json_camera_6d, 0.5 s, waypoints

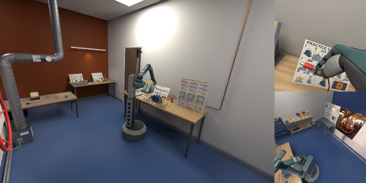R 422 -159 2810, -16 80 58, 89 -14 43, 0, tips 16 36 125, 17 51 125, 6 44 68. Base. Camera 1711, 5 -96 -28
{"arm": {"position": [0.422, -0.159, 2.810], "rotation": [-0.423, -0.588, 0.690, 0.893, -0.140, 0.428], "gripper": 0.000, "thumb": [0.016, 0.036, 0.125], "index": [0.017, 0.051, 0.125], "middle": [0.006, 0.044, 0.068]}, "base": [0.000, 0.000, 0.000]}

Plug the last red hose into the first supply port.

{"arm": {"position": [0.484, -0.214, 2.715], "rotation": [-0.320, -0.592, 0.739, 0.944, -0.137, 0.299], "gripper": 0.000, "thumb": [0.016, 0.047, 0.122], "index": [0.018, 0.041, 0.122], "middle": [0.006, 0.044, 0.068]}, "base": [0.000, 0.000, 0.000]}
